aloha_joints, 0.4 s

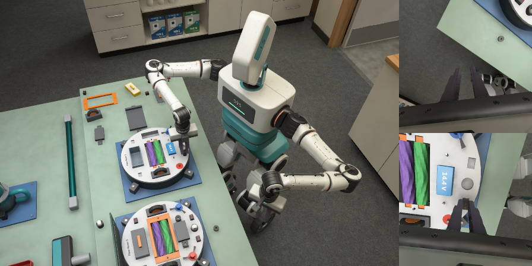R joints 98 35 -98 118 -86 84 15, 374 -112 113, 0 0 -100, -92 40 0, 15. L joints 113 78 -97 110 100 -103 52, 382 399 208, 0 0 -100, 32 -95 0, 25. Torso joints 363. Base. Camera 948 705 1440, -41 -50 -77, -77 64 -1
[1.971, 1.368, -1.696, 1.928, 1.743, -1.793, 0.904, 0.20, 1.708, 0.617, -1.709, 2.058, -1.499, 1.470, 0.269, 0.11, 0.363, 0.000, 0.000, 0.000]

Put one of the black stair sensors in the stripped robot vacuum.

[1.970, 1.367, -1.696, 1.928, 1.742, -1.793, 0.905, 0.20, 1.680, 0.616, -1.728, 2.056, -1.535, 1.449, 0.272, 0.00, 0.363, 0.000, 0.000, 0.000]
